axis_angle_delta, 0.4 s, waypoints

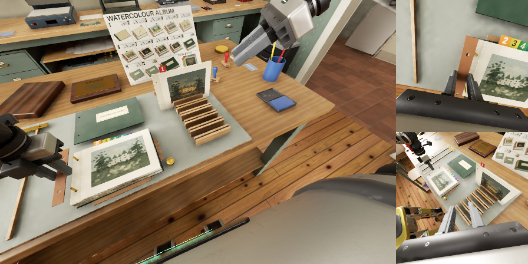R 394 -228 289, 27 65 -71, 92 -39 0, 30. L 370 266 77, -1 0 -100, 10 -100 0, 23. Base. Head -20 52. Camera 111 -26 435, 58 -21 -79, -34 -94 0

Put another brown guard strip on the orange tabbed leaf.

right position: 0.0 0.0 0.0; rotation: 0.33 0.75 -0.57 0.7
left position: 0.1 -0.5 0.0; gripper: 0.0
